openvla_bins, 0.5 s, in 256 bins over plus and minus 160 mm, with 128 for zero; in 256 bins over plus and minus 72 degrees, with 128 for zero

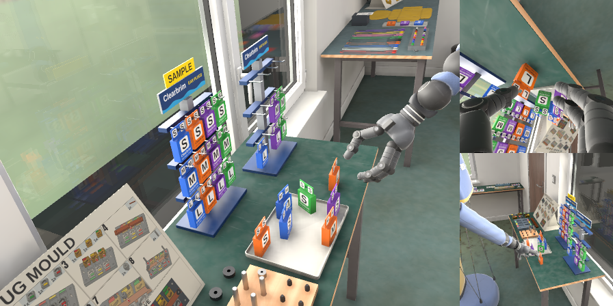R 368 33 1052, -61 69 40, 29 66 -69, 68, tips 0 -46 177, 15 45 178, -15 44 178. Base. Camera 692, -13 -86 -50

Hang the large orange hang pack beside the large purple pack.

128 150 143 121 141 180 114 128 128 128 128 128 128 128 128 128 128 128 128
